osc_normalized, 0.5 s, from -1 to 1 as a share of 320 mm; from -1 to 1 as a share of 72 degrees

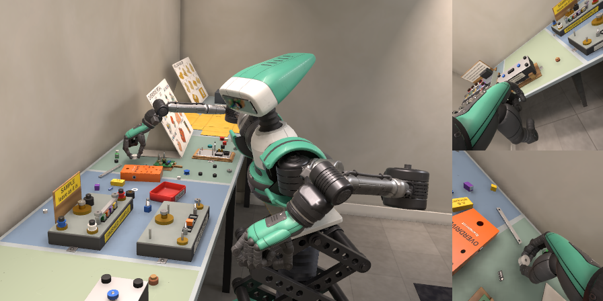R 536 -447 40, 0 1 -100, 100 -6 0, 11, tips 15 33 124, 24 61 125, 6 58 125, -10 40 61, -21 40 55. L 283 580 167, 1 0 -100, -99 16 -1, 23, tips 16 -20 107, 17 -73 108, 6 -43 74, -10 -40 66, -22 -39 60. Base. Camera 509 1290 663, -19 -93 -33, -98 18 5

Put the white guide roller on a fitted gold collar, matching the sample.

[-0.047, 0.263, 0.193, 0.000, -0.003, 0.079, 1.00, 0.000, -0.005, 0.002, 0.000, 0.000, 0.000, 0.000, 0.004, 0.002, 0.001, 0.005, -0.010, -0.002, 0.000, -0.008, 0.000, 0.000, 0.000, 0.000, 0.000, 0.000, 0.52, 0.000, 0.000, 0.000, 0.000, 0.000, 0.000, 0.000, 0.000, 0.000, 0.000, 0.000, 0.000, 0.000, 0.000, 0.000, 0.000, 0.000, 0.000]
